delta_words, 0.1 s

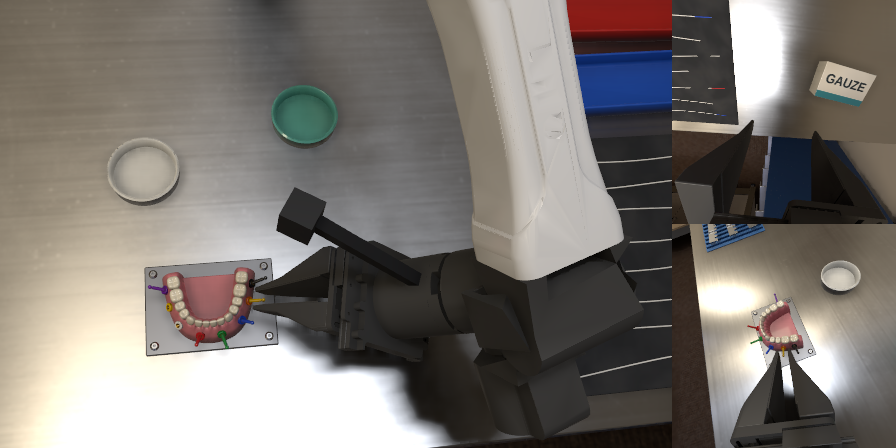R 4 528 141, -68 73 7, 8 -2 100, 12. L 581 449 174, 2 100 2, 100 -2 0, 75. Camera 564, 10 93 36, 99 -11 0

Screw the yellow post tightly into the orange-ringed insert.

R right 0 tipnear 1 cw 1 close 12 L tipaway 0
